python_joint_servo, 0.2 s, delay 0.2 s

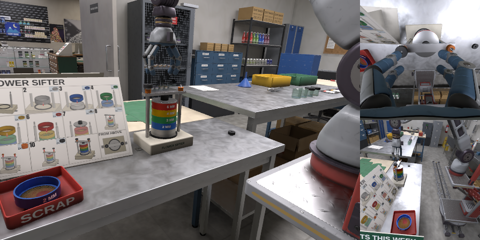R joints -8 34 84 0 62 98, 862 86 300, 1 0 -100, 0 -100 0, 75, tips 19 -45 146, 18 46 147, -18 46 146, -18 -46 147. Torso joints 482. Base. Camera 114 541 382, 77 -57 -29, -58 -81 6
arm.servo_j([-0.139, 0.592, 1.465, -0.001, 1.077, 1.707])
arm.gripper.move(0.075)
arm.move_thumb(0.019, -0.045, 0.146)
arm.move_index(0.018, 0.046, 0.147)
arm.move_middle(-0.018, 0.046, 0.146)
arm.move_ring(-0.018, -0.046, 0.147)
torso.move(0.482)
base.move(0.000, 0.000, 0.000)

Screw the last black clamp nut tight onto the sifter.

arm.servo_j([0.033, 0.576, 1.570, 0.002, 0.991, 1.116])
arm.move_index(0.018, 0.047, 0.146)
arm.move_ring(-0.018, -0.046, 0.146)
